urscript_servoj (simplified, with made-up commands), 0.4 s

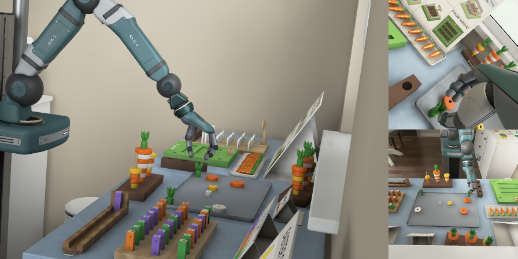R joints -11 25 113 5 0, 601 124 77, 0 0 -100, 98 20 0, 30, tips 15 24 124, 24 69 125, 7 70 125. Torso joints 487. Base. Camera 1016 -1806 515, -22 96 -18, 97 24 10
servoj([-0.1986, 0.4349, 1.9722, 0.0909, 0.0003])
rq_move(175)
set_thumb([0.015, 0.024, 0.124])
set_index([0.024, 0.069, 0.125])
set_middle([0.007, 0.070, 0.125])
set_torso([0.487])
set_base([0.000, 0.000, 0.0000])

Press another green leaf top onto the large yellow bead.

servoj([-0.1967, 0.5131, 1.9848, -0.0009, -0.0009])
set_index([0.023, 0.069, 0.125])
set_middle([0.007, 0.069, 0.125])
